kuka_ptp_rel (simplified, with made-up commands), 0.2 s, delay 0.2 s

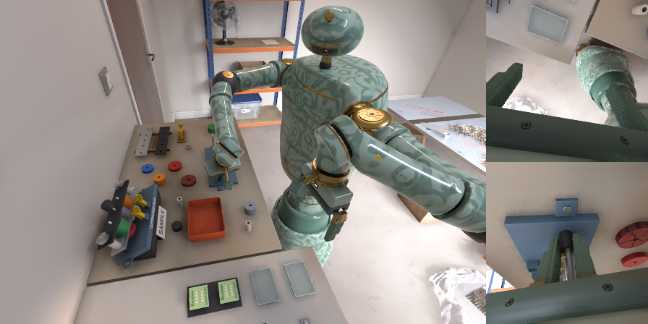R joints 103 -12 -111 73 135 -120 26, 449 21 935, 6 -46 -89, 99 13 0, 17. L joints 85 92 -54 134 157 -135 95, 301 380 1087, 0 0 -100, 0 -100 0, 110. Torso joints 315. Base. Camera 579 651 1528, -26 -73 -63, -95 32 2

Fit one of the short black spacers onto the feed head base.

R: PTP_REL {A1 0.01, A2 -0.04, A3 -0.04, A4 0.00, A5 0.00, A6 -0.05, A7 0.03}
R: GRIP(31.9)
L: PTP_REL {A1 0.02, A2 0.03, A3 0.01, A4 0.05, A5 0.03, A6 0.00, A7 0.02}
